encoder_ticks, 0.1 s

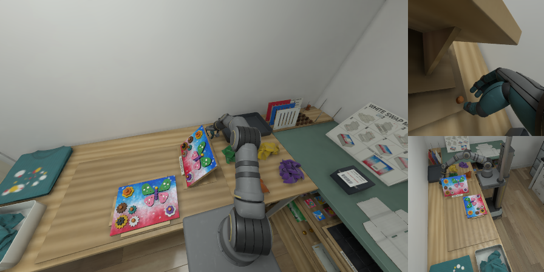R joints 20 59 8 66 37 40 -81, 634 -58 70, -1 0 -100, 79 62 0, 21, tips 13 22 104, 18 56 106, 3 56 105. Torso joints 575. Base. Camera 19 138 749, 67 -17 -72, -25 -97 0
2271,2718,2139,2793,2471,2498,1131,21,13,22,104,18,56,106,3,56,105,575,0,0,2048

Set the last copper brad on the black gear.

2267,2776,2147,2730,2457,2524,1104,21,13,22,105,18,56,106,3,56,105,575,0,0,2048
